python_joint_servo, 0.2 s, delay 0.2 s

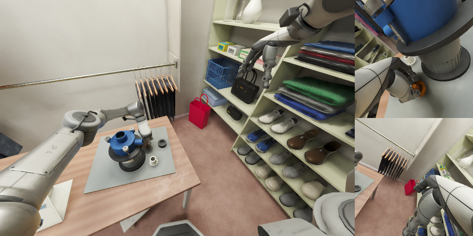R joints 64 84 -17 113 -94 100 -138, 499 -325 527, 0 0 -100, 100 0 0, 104, tips 9 -10 133, 25 112 135, 7 113 135, -11 113 131. L joints 74 25 -107 34 -41 88 36, 634 129 51, 0 0 -100, 91 41 0, 21, tips 16 -33 134, 26 -70 136, 6 -69 135, -11 -44 71. Torso joints 766. Base. Camera 139 -13 700, 73 -10 -68, -13 -99 0
right.servo_j([1.109, 1.475, -0.295, 1.968, -1.632, 1.741, -2.407])
right.gripper.move(0.104)
right.move_thumb(0.009, -0.010, 0.133)
right.move_index(0.025, 0.112, 0.135)
right.move_middle(0.007, 0.113, 0.135)
right.move_ring(-0.011, 0.113, 0.131)
left.servo_j([1.287, 0.429, -1.875, 0.586, -0.708, 1.531, 0.624])
left.gripper.move(0.021)
left.move_thumb(0.016, -0.033, 0.134)
left.move_index(0.026, -0.070, 0.136)
left.move_middle(0.006, -0.069, 0.135)
left.move_ring(-0.011, -0.044, 0.071)
torso.move(0.766)
base.move(0.000, 0.000, 0.000)

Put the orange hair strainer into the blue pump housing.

left.servo_j([1.287, 0.429, -1.876, 0.587, -0.709, 1.529, 0.625])
left.gripper.move(0.014)
left.move_thumb(0.016, -0.038, 0.135)
left.move_index(0.026, -0.064, 0.136)
left.move_middle(0.006, -0.065, 0.135)
left.move_ring(-0.011, -0.044, 0.072)
